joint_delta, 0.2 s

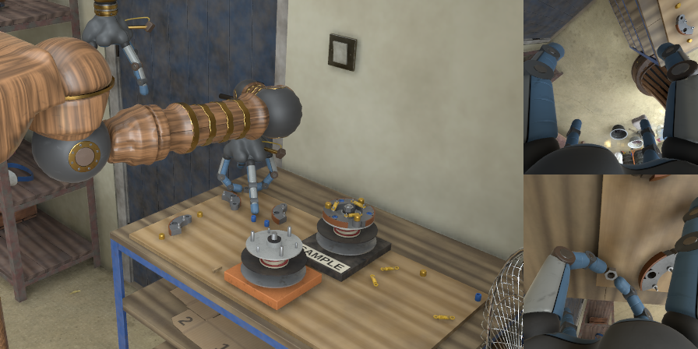R joints 26 86 -104 70 91 -76 -84, 818 -148 13, -1 0 -100, -63 78 0, 27, tips 0 -23 163, 144 0 159, 0 23 162, -144 0 160. L joints 45 101 -79 103 -77 98 -30, 665 188 312, 0 0 -100, 0 -100 0, 195, tips 0 110 179, 110 0 179, 0 -110 179, -110 0 179. Torso joints 299. Camera -689 -1043 900, 79 44 -43, 50 -87 2

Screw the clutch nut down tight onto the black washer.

R500500500501499501501497t500503500i502500498m500498500r498500498
